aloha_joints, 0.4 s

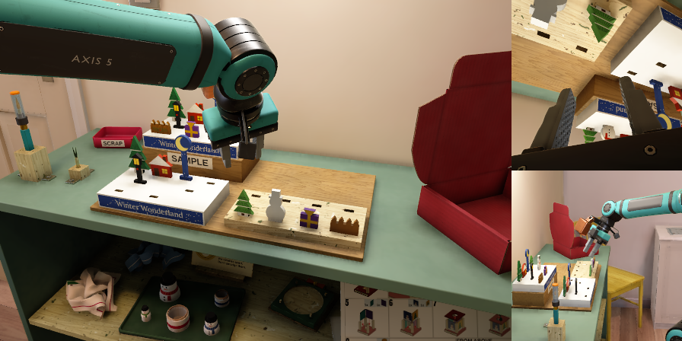R joints 60 -17 120 29 61 -86, 385 -367 148, 52 -4 -86, -21 96 -17, 46. Camera -290 -325 454, 89 -9 -45, -10 -99 -1
[1.044, -0.297, 2.099, 0.510, 1.066, -1.496, 0.42]

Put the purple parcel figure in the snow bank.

[1.302, -0.311, 2.274, 0.922, 0.814, -1.482, 0.42]
